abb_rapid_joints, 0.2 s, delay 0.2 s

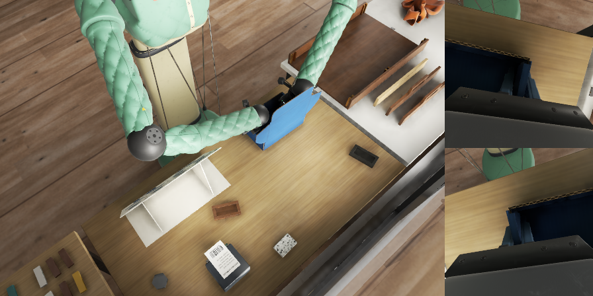R joints 70 16 -117 100 87 -64 82, 487 78 21, -37 -1 -93, -3 100 0, 9. L joints 73 54 -122 110 84 -63 58, 481 312 22, -39 -1 -92, -3 100 0, 19. Torso joints 902. Base. Camera 1163 -440 1333, -43 25 -87, 57 82 -5
T_ROB_R: MoveAbsJ [70.0,16.2,-116.7,99.5,86.9,-64.4,82.3], vmax, fine, tool0;
T_ROB_R: g_MoveTo 9.1;
T_ROB_L: MoveAbsJ [72.9,54.3,-121.7,110.2,83.7,-62.9,58.0], vmax, fine, tool0;
T_ROB_L: g_MoveTo 19.5;
Set_torso [901.9];
Set_base [0.0,0.0,0.0];

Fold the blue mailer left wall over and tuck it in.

T_ROB_R: MoveAbsJ [69.3,16.2,-116.2,98.3,89.8,-65.2,79.9], vmax, fine, tool0;
T_ROB_R: g_MoveTo 0.1;
T_ROB_L: MoveAbsJ [71.8,53.1,-121.9,107.9,87.5,-63.8,55.7], vmax, fine, tool0;
T_ROB_L: g_MoveTo 24.3;
Set_torso [899.8];
